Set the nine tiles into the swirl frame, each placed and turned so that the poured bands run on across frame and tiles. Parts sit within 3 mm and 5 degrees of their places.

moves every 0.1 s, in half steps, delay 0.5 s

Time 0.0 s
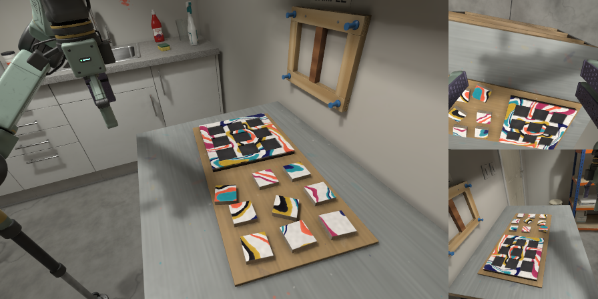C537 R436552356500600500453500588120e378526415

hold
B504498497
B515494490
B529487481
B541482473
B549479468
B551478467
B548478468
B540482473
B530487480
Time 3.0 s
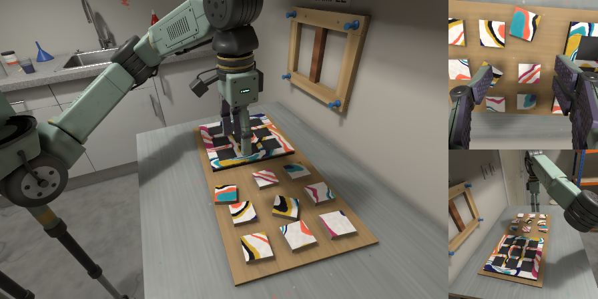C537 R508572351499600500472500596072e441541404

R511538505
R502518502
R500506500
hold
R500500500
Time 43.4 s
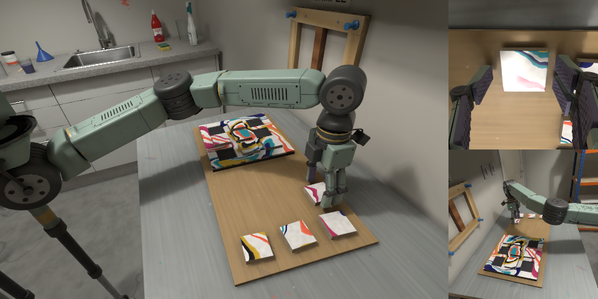C537 R550604342500600500524500403072e469556380

R500500500500500500460
R500500500500500500460
R500500500500500500460
R500500500500500500490
R500500500500500500490
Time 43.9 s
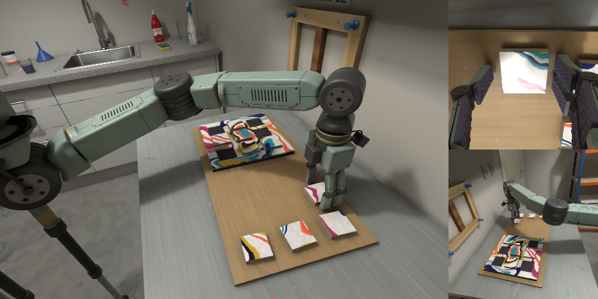C537 R550605342500600500524500403065e469556380

R500500500500500500490
R500490500
R498470500
R483452512500512500500
R456446533500536500500
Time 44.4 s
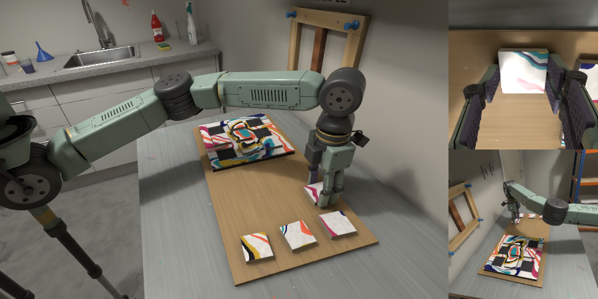C537 R550605342500600500524500403053e469556380

R434454554500554500500
R421466564500564502500
R415480564498568502500
R415488566498568502500
R413492568500570502500e417492568
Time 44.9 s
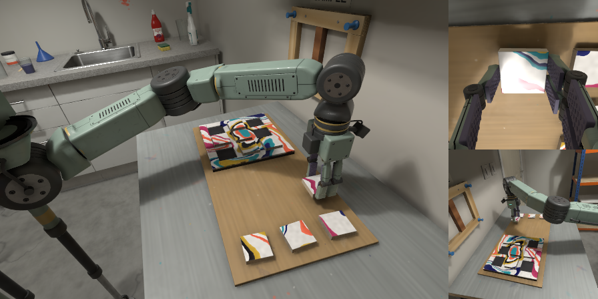C537 R546596346501600500511500401053e465551384

R411496569500572502500e413490562
R411500569500572502500e410500559
R413502568500570502500e405494549
R417506564500566502500e410496541
R422508559500562502500
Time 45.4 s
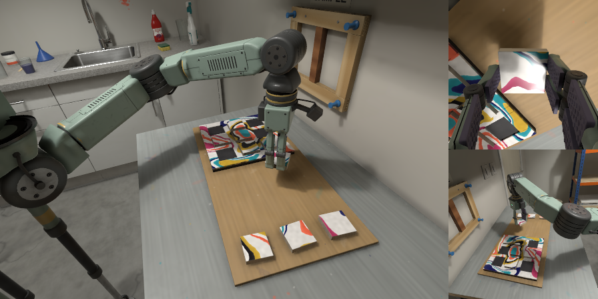C537 R523591363501600500450501413053e444549405

R439510547500550502500e435512526
R461512533500534502500e451492512
R478510517500518502500e470484503
Re488492501
R498500502
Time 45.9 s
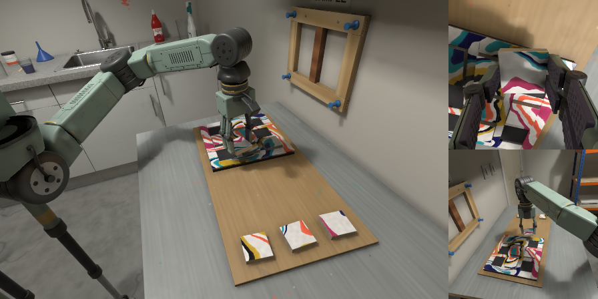C537 R500591381501600500408501460053e419550418

hold
R500500500
R500506500
R500518500
R500526500
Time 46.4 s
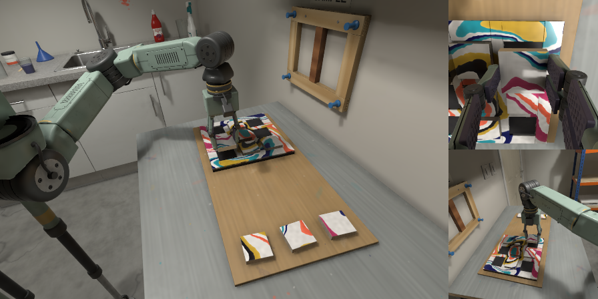C537 R494593386500600500403500476053e412548420

R502528500
R500526500
R500522500
R500516500
R500512500
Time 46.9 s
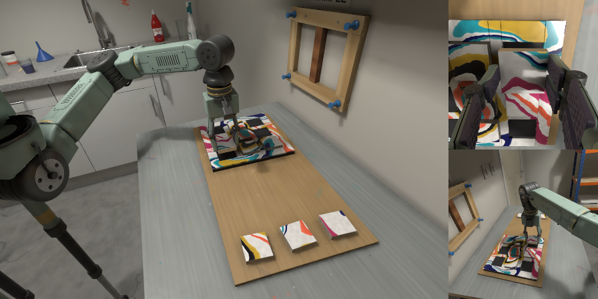C537 R494597386500600500403500476053e412550421

R500508500
hold
hold
R500502500500500500510
R500502500500500500506
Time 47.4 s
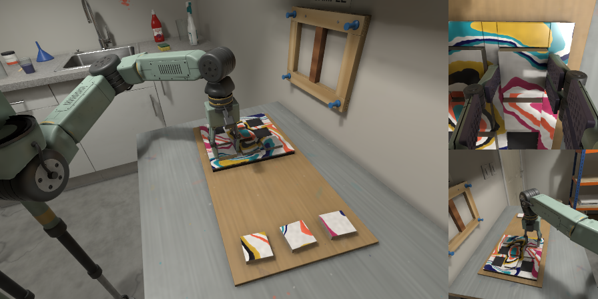C537 R494602386500600500403500476053e412552421

hold
hold
R500490500
R502474498
R511466477500486500500
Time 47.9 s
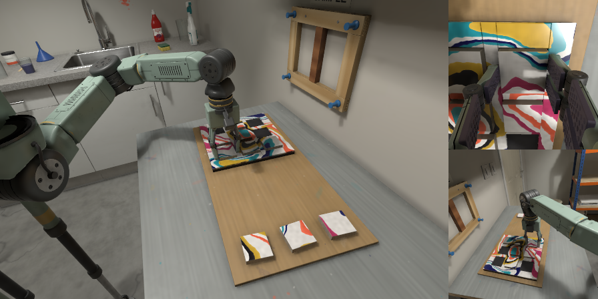C537 R494603386500600500403500476060e412553421

R528472444500462500500
R541480419500448500500
R546488410500442500500
R546494408500440500500
R546498410500440500500
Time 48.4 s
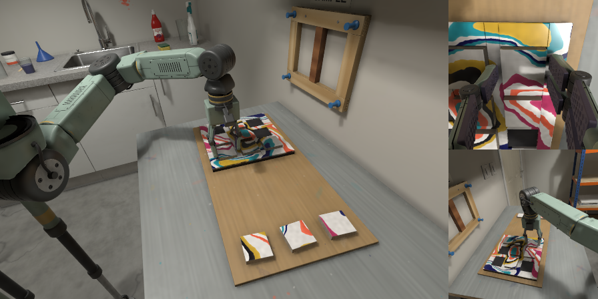C537 R495598384500600500404500472059e413550420

R548498408500438498500e576500457
R546498408500438498500e575508455
R546500408500440500500
R546502408500440500500e572500441
R546504410500440498500e570516442
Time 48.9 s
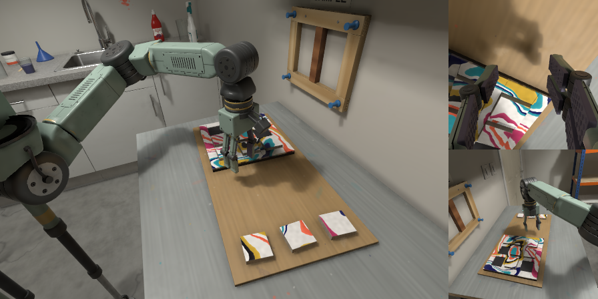C537 R507595360500600500433500426059e432541409

R546506410500438498500
R542508415500442498500
R537508423500450498500
R529510440498460498500
R522512461498474498500
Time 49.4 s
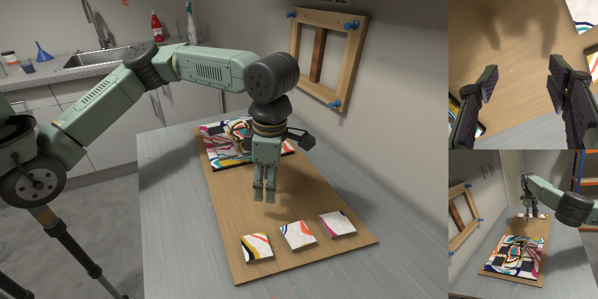C537 R520595334500600501484500401059e453542394

R512508481500486500500
R503504494500494500500
hold
hold
hold
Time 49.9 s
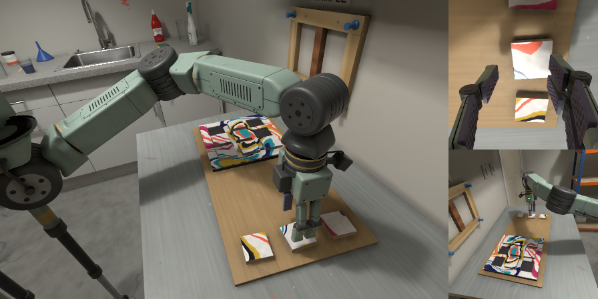C537 R529598316500600500526500404059e465542378

R500510500500500500513
R500520500
R500526500
R500524500
R500520502
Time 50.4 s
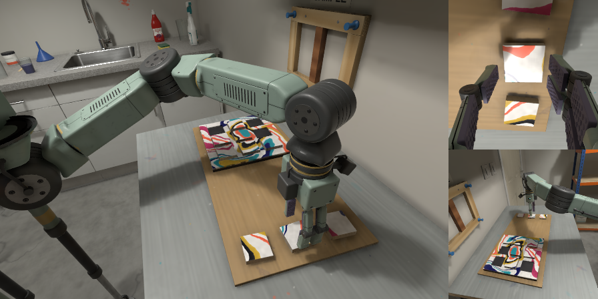C537 R530598315500600500529500404059e465542378

R500514502
hold
hold
hold
R500500500500500500460
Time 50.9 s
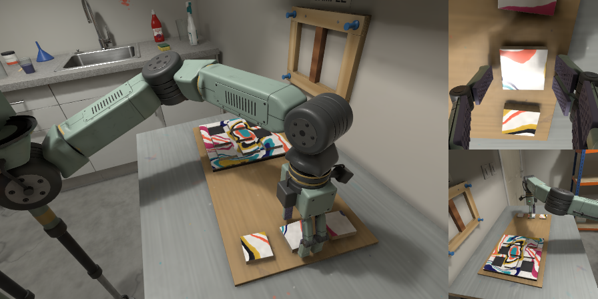C537 R530604315500600500529500404072e466545378

R500500500500500500460
R500500500500500500460
R500500500500500500460
R500500500500500500460
R500500500500500500490
R500500500500500500490
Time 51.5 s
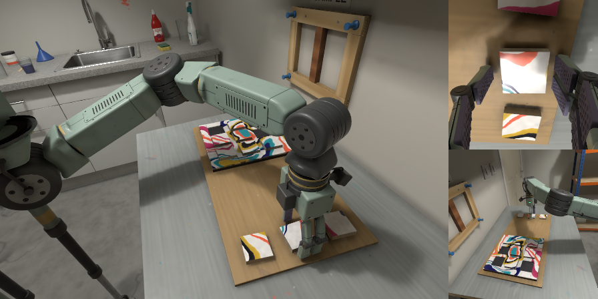C537 R530605315500600500529500404065e466545379

R500500500500500500490
R500490500
R500472500
R498458520500508500500
R496452555500524500500
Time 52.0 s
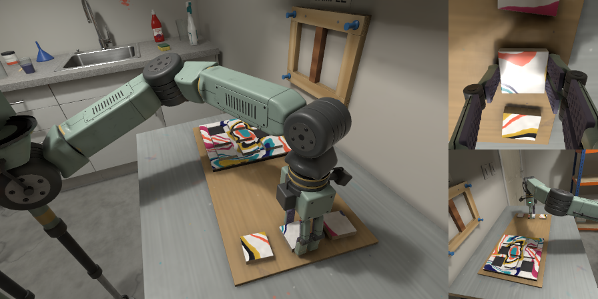C537 R530605315500600500529500404053e466545379

R494458585500534500500
R491472600500540500500
R492482602500542500500
R492486604500542500500
R492490602502542500500
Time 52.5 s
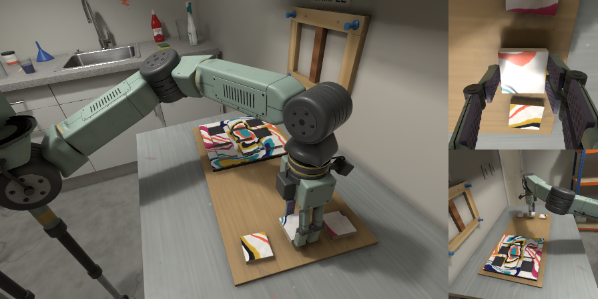C537 R530597320500600500521500402053e463542381

R490492606502542502500
R492494604500542502500
R492496606500544500500
R492498602502544500500
R492498604502542500500
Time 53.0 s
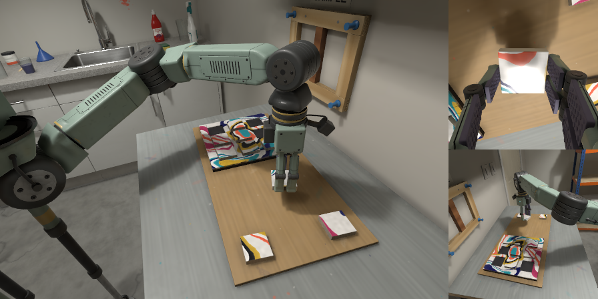C537 R527592349501600500481500402053e451543396

R492498604500542500500
R492498604500542500500
R492500606502544500500
R492502606502544500500
R492502604502544500500
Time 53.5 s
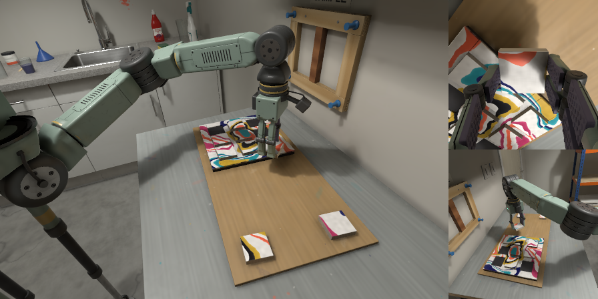C537 R525591378500600500444500417053e441547407

R492504602502542500500
R491506598500540500500
R492508587500536500500
R494508569502530500500
R497508545502520500500
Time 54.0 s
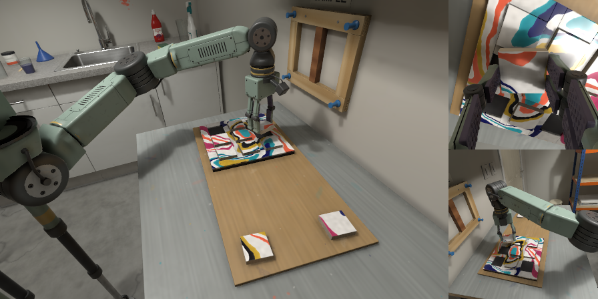C537 R522591407500600500415500447053e434550412

R499506524502510500500
R501502508502504500500
hold
hold
hold
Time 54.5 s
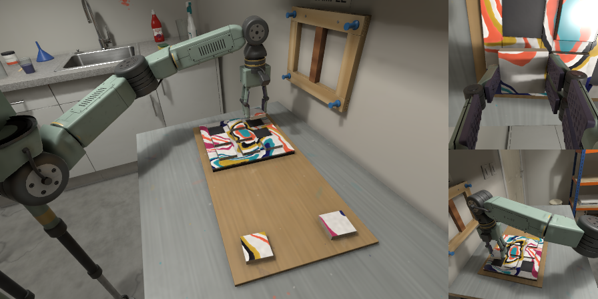C537 R520593428500600500403500474053e434552413

R500512500
R500524500
R500530500
R500528498
R500524498
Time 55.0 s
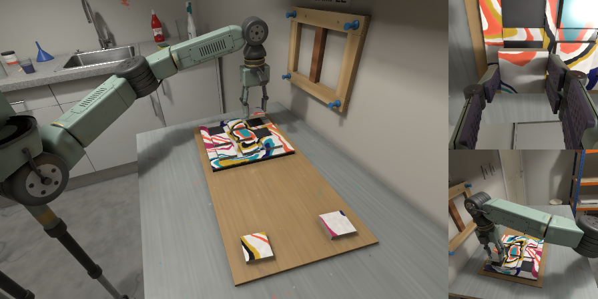C537 R521593429500600501403500476053e434552413

R500520500
R502514500
R502510500
hold
hold
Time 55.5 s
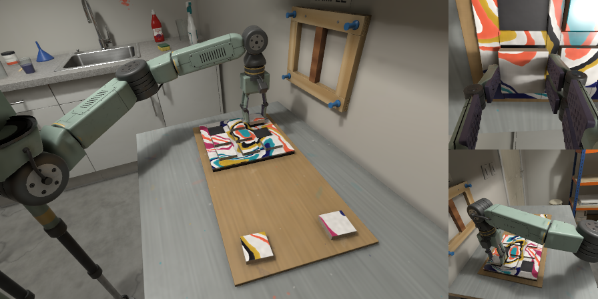C537 R521600429500600501403500476053e433556414

R500502500500500500510
R500502500500500500506
hold
hold
R500492498
R499474494
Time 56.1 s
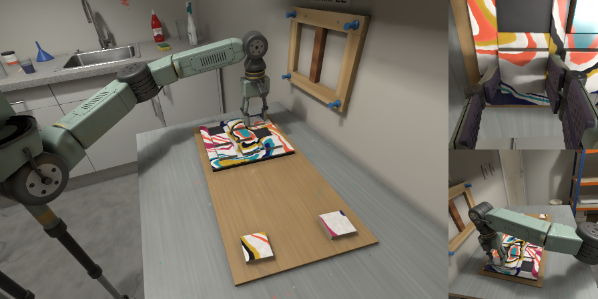C537 R521603429500600500403500476053e433557414

R497464470
R492472430
R489484405500502500500
R488490395
R490492392498502500500
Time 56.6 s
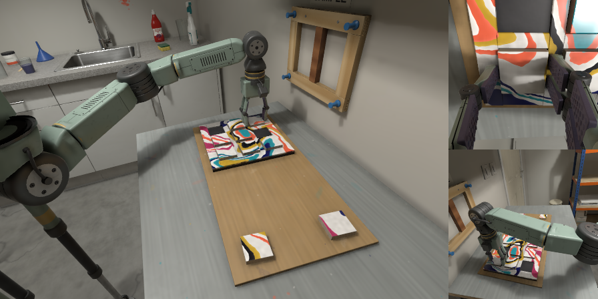C537 R521601429500600500403500476059e433556414

R490496392498502502500
R487498391498502502500e511500495
R487498391498502500500e517500492
R490498394498502500500e521496488
R490500394e524494485
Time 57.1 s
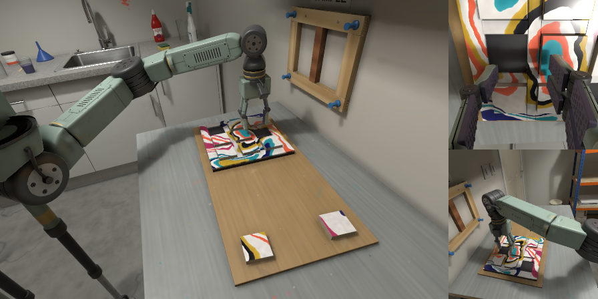C537 R518596407501600501403501477059e430553415

R490500392500502500500e528494483
R490500394500502500500
R490500392498502500500
R490502392498502500500
R488502393
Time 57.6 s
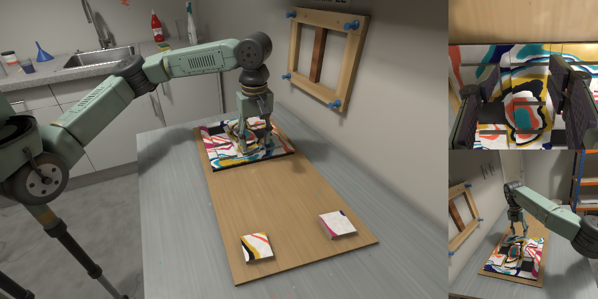C537 R515595377500600501402500479059e435551412

R488504395498502500500
R490504392498504500500
R490506396
R491506400
R490508411498502500500
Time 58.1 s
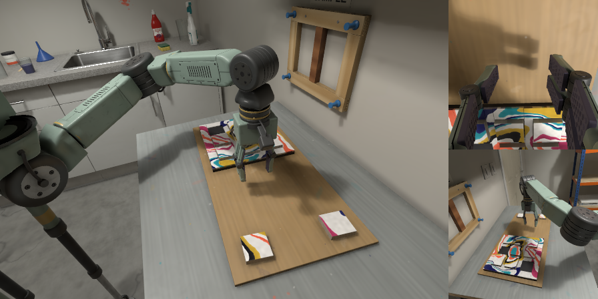C537 R512595347500600501402501481059e445549404

R492508426
R494510450
R497508472
hold
hold
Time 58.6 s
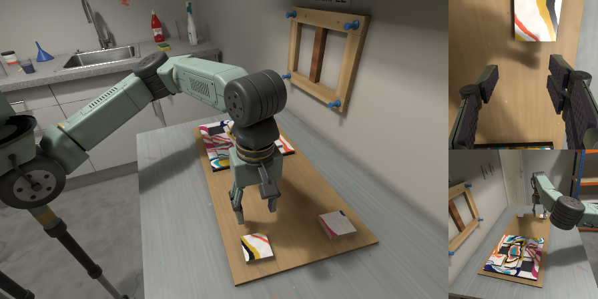C537 R509597319500600500402500482059e458546391

hold
R502510500500500500513
R502520500
R500526500
R500526500
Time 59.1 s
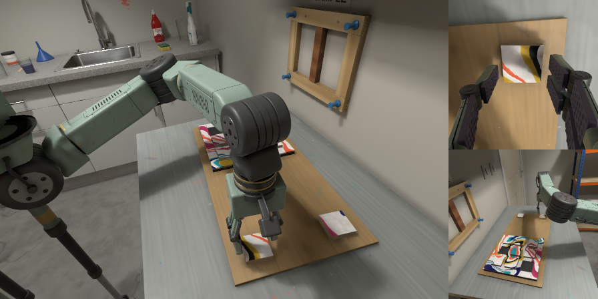C537 R508599309500600500401500483059e461546387

R500518500
R500512500
hold
hold
hold
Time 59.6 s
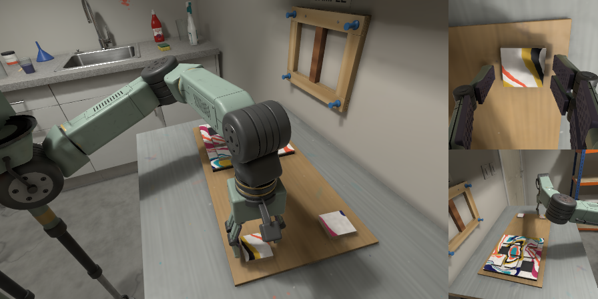C537 R508603309500600500401500483072e462549387

R500500500500500500460
R500500500500500500460
R500500500500500500460
R500500500500500500460
R500500500500500500460
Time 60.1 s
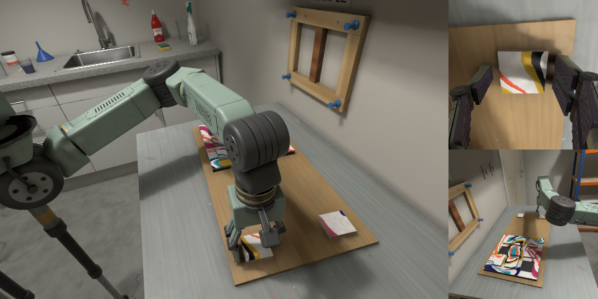C537 R508605309500600500401500483072e462549387

R500500500500500500490
R500500500500500500490
R500500500500500500490
R500490500
R500472502
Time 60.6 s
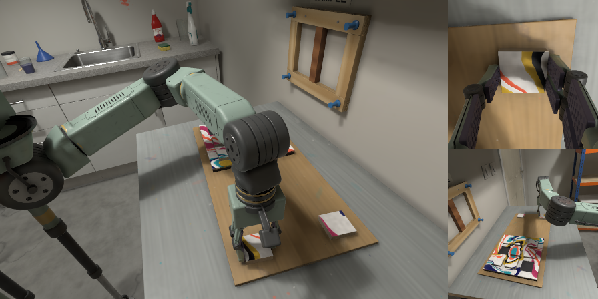C537 R508605309500600500401500483053e462549387

R505456522
R508450553
R514460583500498500500
R515472597
R516480603500498502500
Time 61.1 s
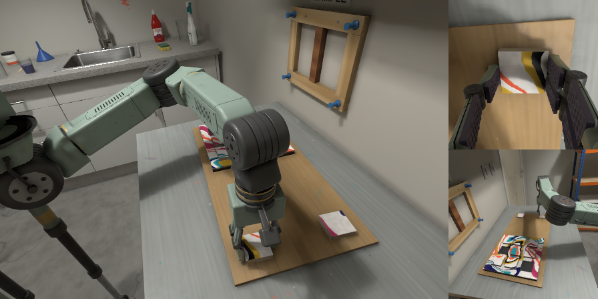C537 R508602310500600500401500483053e462548387

R518486603
R518490603502498500500
R516494605502496500500
R516494605
R518496603
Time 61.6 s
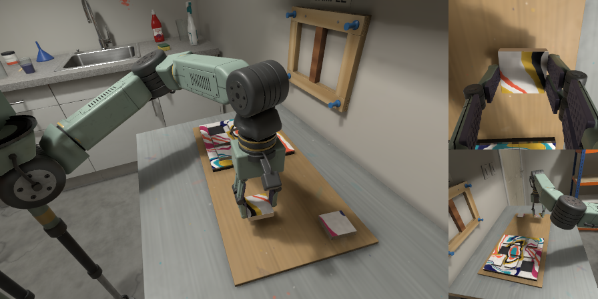C537 R512593331500600499402500482053e451546398

R518498605502498500500
R516498605
R516498603500498498500
R518500605500498498500
R518502605502498500500
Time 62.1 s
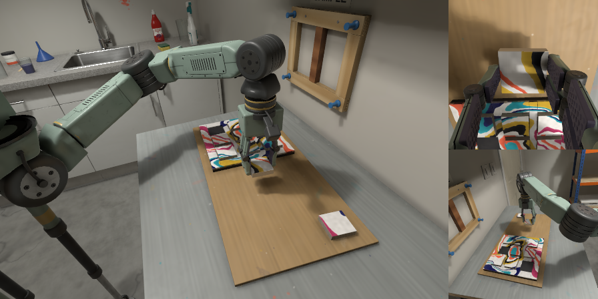C537 R516591360500600500402500480053e441548407

R518504601502498500500
R515506597
R514508589502498500500
R512508569
R509508545502498498500
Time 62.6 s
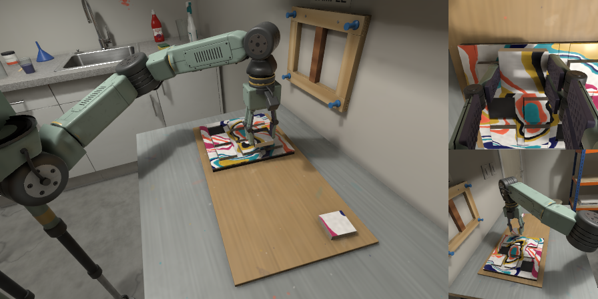C537 R521591389500600499402500478053e436550411

R505506524
R501504510
hold
hold
hold
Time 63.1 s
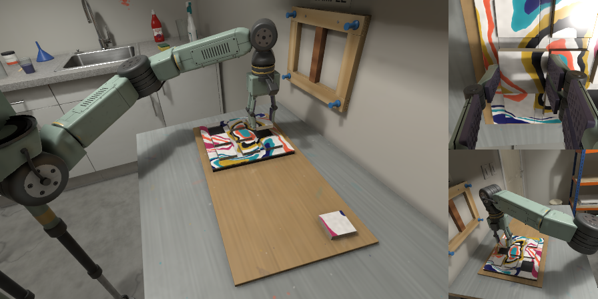C537 R525593410500600500403500477053e436552411

hold
hold
R502498498
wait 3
R500512500
R500524500
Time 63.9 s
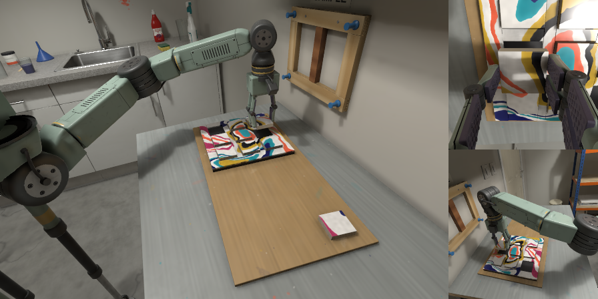C537 R525593412501600500403501476053e436552411

R500530500
R500528500
R498524500
R500518500
R500514500
R500510500
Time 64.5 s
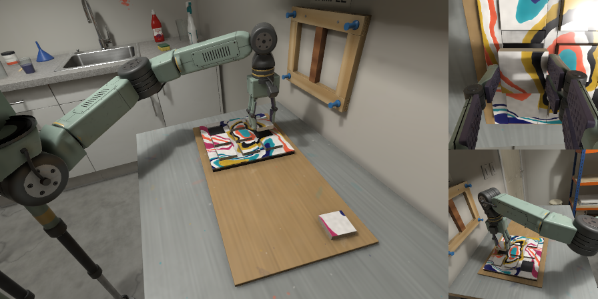C537 R525597411501600500403501476053e436554412

R500506500
R500502500
hold
hold
R500502500500500500510
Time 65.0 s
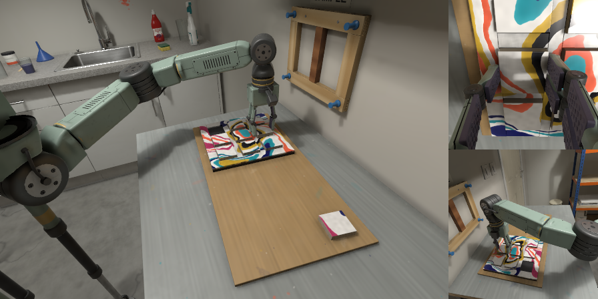C537 R525602411501600500403501476053e435557413

R500502500500500500506
hold
hold
R500490498
R502474496
R509466473
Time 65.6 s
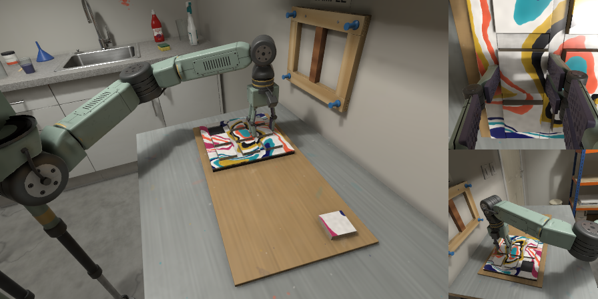C537 R525603412500600500403500476059e436557413

R521472435
R528482408500502500500
R530488398
R530492396500502500500
R530496398500502500500
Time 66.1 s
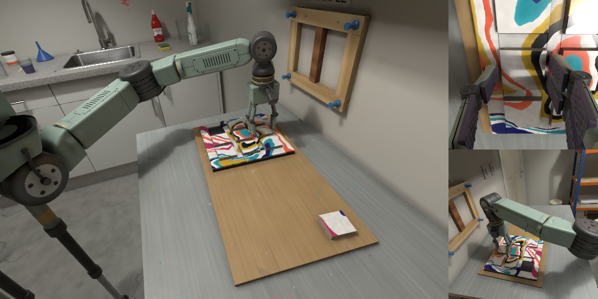C537 R526598409501600500403501476059e437555412

R530498396500504500500
R529498400
R529500400
R530502396498502500500
R530502398
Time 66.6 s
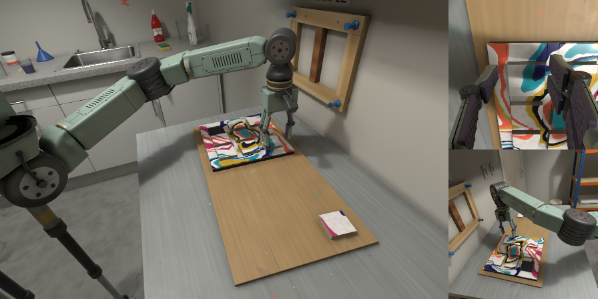C537 R534595382500600500402500478059e448552403

R531502400500502500500
R531504400
R530506398500504498500
R529506402
R526508412500502500500
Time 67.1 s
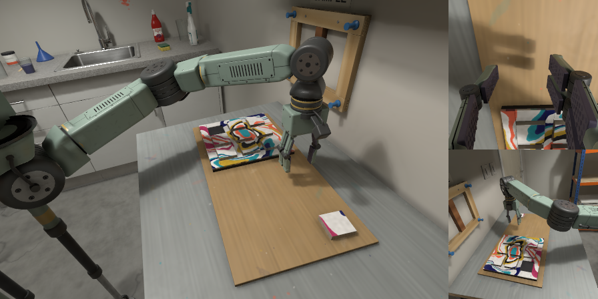C537 R542595353500600500402500480059e461551389

R520510431
R513512454
R507508475
hold
R502500498
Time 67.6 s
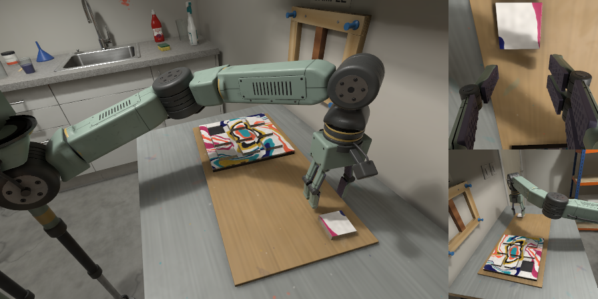C537 R550597327499600500402500482059e473552370

hold
R500500500
R500506502500500500513
R500516500
R500524500500498500500
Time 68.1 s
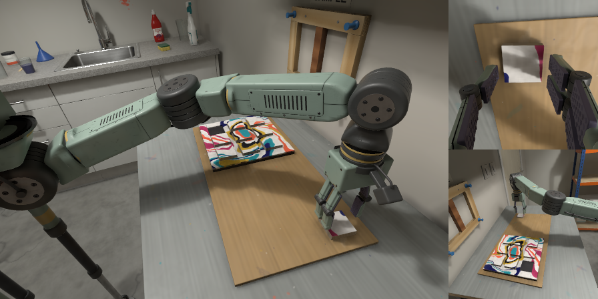C537 R552598320500600500402500482059e475553364

R500526500
R500522500
R500516500
R500508500
hold
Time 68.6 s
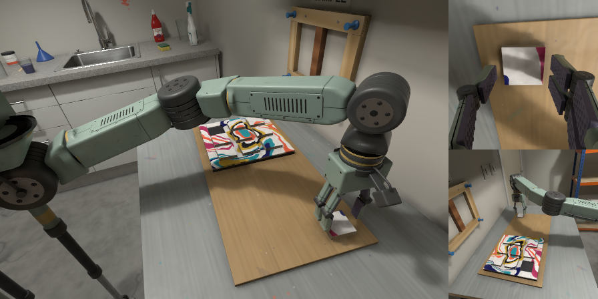C537 R552601320500600500402500482070e475554365

hold
R500500502500500500460
R500500502500500500460
R500500500500500500460
R500500500500500500460
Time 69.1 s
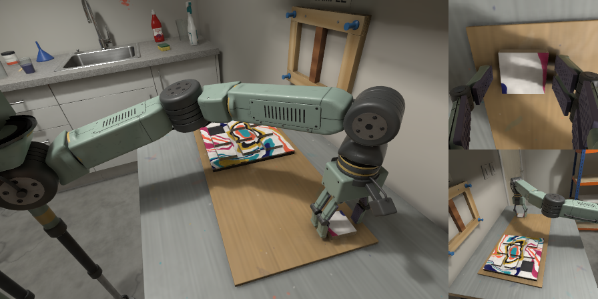C537 R552605320500600500402500482072e475556366

R500500500500500500460
R500500500500500500490
R500500500500500500490
R500500500500500500490
R500498500
R498480500
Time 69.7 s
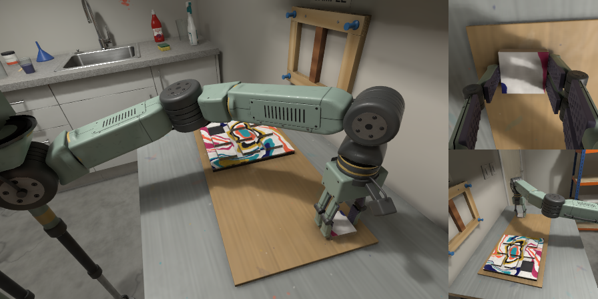C537 R552605320500600500402500482054e475556366

R495460507
R478450535
R457454565500498500500e464482571
R445468583e454490588
R442478589
